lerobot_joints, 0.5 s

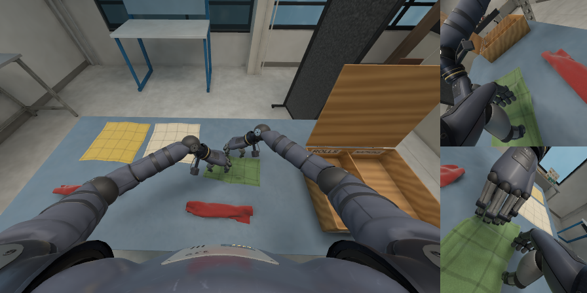R joints 44 24 -60 68 79 -56 -55, 550 -78 38, 0 0 -100, 19 98 0, 55, tips 15 12 124, 21 82 125, 4 82 125, -12 82 122, -27 84 109. L joints 39 26 -64 91 69 -59 -41, 446 8 66, 0 0 -100, -3 100 0, 54, tips 15 -12 124, 21 -81 125, 4 -82 125, -13 -82 122, -28 -84 109. Torso joints 834. Base. Head 0 54. Camera 123 0 715, 58 0 -81, 0 -100 0
{"right_j1.pos": 43.5, "right_j2.pos": 24.5, "right_j3.pos": -59.7, "right_j4.pos": 67.8, "right_j5.pos": 79.3, "right_j6.pos": -55.8, "right_j7.pos": -55.3, "right_grip.pos": 57, "right_thumb_x.pos": 15.0, "right_thumb_y.pos": 11.9, "right_thumb_z.pos": 124.5, "right_index_x.pos": 21.4, "right_index_y.pos": 82.0, "right_index_z.pos": 125.3, "right_middle_x.pos": 4.0, "right_middle_y.pos": 81.7, "right_middle_z.pos": 125.4, "right_ring_x.pos": -12.1, "right_ring_y.pos": 82.2, "right_ring_z.pos": 121.9, "right_little_x.pos": -27.4, "right_little_y.pos": 84.0, "right_little_z.pos": 109.1, "left_j1.pos": 38.5, "left_j2.pos": 26.5, "left_j3.pos": -63.8, "left_j4.pos": 91.3, "left_j5.pos": 68.5, "left_j6.pos": -58.9, "left_j7.pos": -40.9, "left_grip.pos": 57, "left_thumb_x.pos": 14.6, "left_thumb_y.pos": -12.1, "left_thumb_z.pos": 124.3, "left_index_x.pos": 21.1, "left_index_y.pos": -81.2, "left_index_z.pos": 125.4, "left_middle_x.pos": 3.5, "left_middle_y.pos": -81.7, "left_middle_z.pos": 125.4, "left_ring_x.pos": -12.7, "left_ring_y.pos": -82.2, "left_ring_z.pos": 122.0, "left_little_x.pos": -28.1, "left_little_y.pos": -84.3, "left_little_z.pos": 109.1, "t1.pos": 833.5, "forward.pos": 0.0, "left.pos": 0.0, "turn_left.pos": 0.0, "pan.pos": 0.0, "tilt.pos": 54.3}

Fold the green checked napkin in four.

{"right_j1.pos": 43.5, "right_j2.pos": 24.4, "right_j3.pos": -59.6, "right_j4.pos": 67.7, "right_j5.pos": 79.3, "right_j6.pos": -55.8, "right_j7.pos": -55.3, "right_grip.pos": 57, "right_thumb_x.pos": 15.2, "right_thumb_y.pos": 11.6, "right_thumb_z.pos": 124.5, "right_index_x.pos": 21.0, "right_index_y.pos": 81.3, "right_index_z.pos": 125.3, "right_middle_x.pos": 4.0, "right_middle_y.pos": 81.8, "right_middle_z.pos": 125.4, "right_ring_x.pos": -12.1, "right_ring_y.pos": 82.0, "right_ring_z.pos": 121.9, "right_little_x.pos": -27.4, "right_little_y.pos": 84.1, "right_little_z.pos": 109.1, "left_j1.pos": 41.4, "left_j2.pos": 15.5, "left_j3.pos": -66.8, "left_j4.pos": 78.3, "left_j5.pos": 72.3, "left_j6.pos": -60.9, "left_j7.pos": -53.0, "left_grip.pos": 57, "left_thumb_x.pos": 14.7, "left_thumb_y.pos": -12.6, "left_thumb_z.pos": 124.3, "left_index_x.pos": 21.1, "left_index_y.pos": -81.0, "left_index_z.pos": 125.4, "left_middle_x.pos": 3.6, "left_middle_y.pos": -80.9, "left_middle_z.pos": 125.4, "left_ring_x.pos": -12.7, "left_ring_y.pos": -81.6, "left_ring_z.pos": 122.0, "left_little_x.pos": -28.0, "left_little_y.pos": -84.3, "left_little_z.pos": 109.1, "t1.pos": 833.5, "forward.pos": 0.2, "left.pos": 0.0, "turn_left.pos": 0.0, "pan.pos": -0.1, "tilt.pos": 54.3}
